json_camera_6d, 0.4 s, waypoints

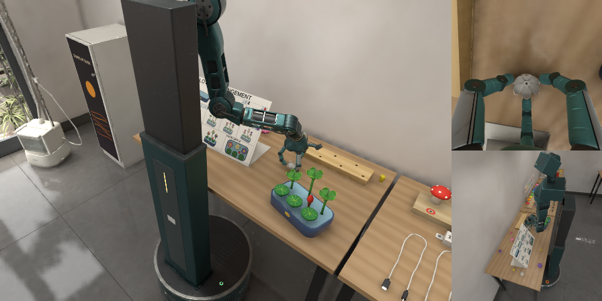R 293 60 1283, -1 80 61, -79 37 -49, 51, tips 0 -35 152, 29 17 152, -29 17 152. Base. Camera 845, 1 -80 -61
{"arm": {"position": [0.293, 0.060, 1.283], "rotation": [0.612, 0.483, -0.626, -0.791, 0.367, -0.490], "gripper": 0.051, "thumb": [0.000, -0.035, 0.152], "index": [0.029, 0.017, 0.152], "middle": [-0.029, 0.017, 0.152]}, "base": [0.000, 0.000, 0.000]}

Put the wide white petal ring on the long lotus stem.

{"arm": {"position": [0.293, 0.060, 1.284], "rotation": [0.613, 0.482, -0.626, -0.790, 0.368, -0.490], "gripper": 0.032, "thumb": [0.000, -0.026, 0.150], "index": [0.018, 0.010, 0.149], "middle": [-0.019, 0.011, 0.149]}, "base": [0.000, 0.000, 0.000]}
